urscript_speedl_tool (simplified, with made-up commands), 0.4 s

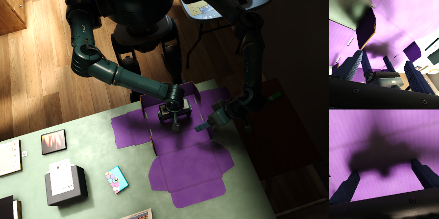R -10 942 359, 0 100 0, -96 0 -27, 100. L 100 846 304, -59 80 -3, -60 -47 -65, 81. Base. Camera 1259, -5 92 39, 100 6 0

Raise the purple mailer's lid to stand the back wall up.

right: speedl(in_tool([0.000, 0.001, 0.002, 0.00, 0.00, 0.00]), a=5)
right: rq_move(24)
left: speedl(in_tool([0.010, -0.021, -0.012, -0.36, -0.43, -1.12]), a=5)
left: rq_move(0)
set_base([0.000, 0.000, 0.000])
